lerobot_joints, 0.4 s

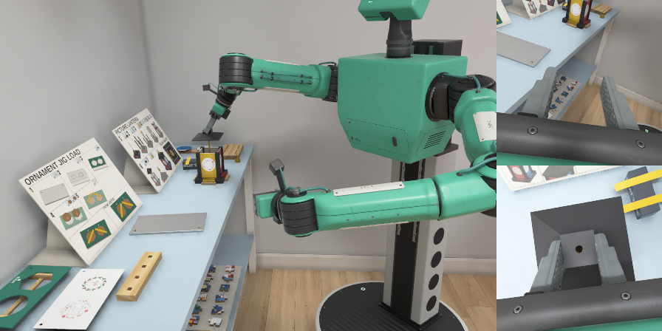R joints 103 1 100 124 120 73 -92, 373 -664 221, 41 -36 -83, -66 -75 0, 33. L joints 76 39 -88 81 -19 65 -93, 608 61 231, -30 -93 -20, -95 31 0, 47. Torso joints 627. Base. Camera 1156 821 637, -52 -79 -33, -83 56 -5
{"right_j1.pos": 102.7, "right_j2.pos": 1.1, "right_j3.pos": 99.7, "right_j4.pos": 123.7, "right_j5.pos": 119.7, "right_j6.pos": 72.9, "right_j7.pos": -92.0, "right_grip.pos": 30, "left_j1.pos": 76.0, "left_j2.pos": 39.2, "left_j3.pos": -87.5, "left_j4.pos": 81.0, "left_j5.pos": -18.7, "left_j6.pos": 64.6, "left_j7.pos": -93.4, "left_grip.pos": 42, "t1.pos": 627.0, "forward.pos": 0.0, "left.pos": 0.0, "turn_left.pos": 0.0}

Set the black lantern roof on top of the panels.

{"right_j1.pos": 102.1, "right_j2.pos": 1.8, "right_j3.pos": 100.9, "right_j4.pos": 123.5, "right_j5.pos": 121.0, "right_j6.pos": 72.5, "right_j7.pos": -93.0, "right_grip.pos": 0, "left_j1.pos": 76.0, "left_j2.pos": 39.2, "left_j3.pos": -87.6, "left_j4.pos": 81.0, "left_j5.pos": -18.7, "left_j6.pos": 64.7, "left_j7.pos": -93.4, "left_grip.pos": 42, "t1.pos": 627.0, "forward.pos": 0.0, "left.pos": -0.2, "turn_left.pos": 0.0}
